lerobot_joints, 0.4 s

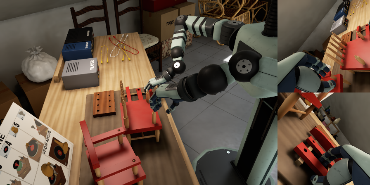R joints 89 64 62 132 20 63 -59, 468 -217 31, 30 0 -95, 95 -4 30, 30, tips 12 18 105, 20 61 105, 5 61 105, -9 34 56. L joints 137 58 63 107 44 -18 -71, 520 187 285, 15 -14 -98, -70 68 -21, 20, tips 13 -23 105, 18 -56 106, 4 -56 105, -10 -56 102. Torso joints 709. Base. Camera 663 666 714, -11 -80 -59, -98 18 -6
{"right_j1.pos": 88.7, "right_j2.pos": 64.0, "right_j3.pos": 62.2, "right_j4.pos": 132.0, "right_j5.pos": 19.8, "right_j6.pos": 63.4, "right_j7.pos": -58.7, "right_grip.pos": 38, "right_thumb_x.pos": 12.4, "right_thumb_y.pos": 18.0, "right_thumb_z.pos": 104.5, "right_index_x.pos": 19.9, "right_index_y.pos": 61.2, "right_index_z.pos": 105.2, "right_middle_x.pos": 5.3, "right_middle_y.pos": 60.9, "right_middle_z.pos": 105.1, "right_ring_x.pos": -8.8, "right_ring_y.pos": 33.6, "right_ring_z.pos": 55.8, "left_j1.pos": 136.6, "left_j2.pos": 57.8, "left_j3.pos": 62.7, "left_j4.pos": 107.5, "left_j5.pos": 44.0, "left_j6.pos": -18.0, "left_j7.pos": -71.0, "left_grip.pos": 25, "left_thumb_x.pos": 12.7, "left_thumb_y.pos": -23.2, "left_thumb_z.pos": 104.5, "left_index_x.pos": 17.6, "left_index_y.pos": -55.6, "left_index_z.pos": 105.6, "left_middle_x.pos": 3.5, "left_middle_y.pos": -55.6, "left_middle_z.pos": 105.2, "left_ring_x.pos": -10.4, "left_ring_y.pos": -56.3, "left_ring_z.pos": 102.2, "t1.pos": 709.0, "forward.pos": 0.0, "left.pos": 0.0, "turn_left.pos": 0.0}

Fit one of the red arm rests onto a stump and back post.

{"right_j1.pos": 88.7, "right_j2.pos": 63.9, "right_j3.pos": 62.1, "right_j4.pos": 132.0, "right_j5.pos": 19.8, "right_j6.pos": 63.4, "right_j7.pos": -58.8, "right_grip.pos": 10, "right_thumb_x.pos": 13.4, "right_thumb_y.pos": 27.0, "right_thumb_z.pos": 104.5, "right_index_x.pos": 19.2, "right_index_y.pos": 57.3, "right_index_z.pos": 106.2, "right_middle_x.pos": 3.3, "right_middle_y.pos": 56.9, "right_middle_z.pos": 106.1, "right_ring_x.pos": -8.8, "right_ring_y.pos": 33.6, "right_ring_z.pos": 55.9, "left_j1.pos": 136.6, "left_j2.pos": 57.8, "left_j3.pos": 62.7, "left_j4.pos": 107.5, "left_j5.pos": 44.0, "left_j6.pos": -17.9, "left_j7.pos": -71.1, "left_grip.pos": 25, "left_thumb_x.pos": 12.7, "left_thumb_y.pos": -23.2, "left_thumb_z.pos": 104.5, "left_index_x.pos": 17.6, "left_index_y.pos": -55.8, "left_index_z.pos": 105.6, "left_middle_x.pos": 3.5, "left_middle_y.pos": -56.4, "left_middle_z.pos": 105.4, "left_ring_x.pos": -10.5, "left_ring_y.pos": -56.5, "left_ring_z.pos": 102.2, "t1.pos": 709.0, "forward.pos": 0.0, "left.pos": 0.1, "turn_left.pos": 0.0}
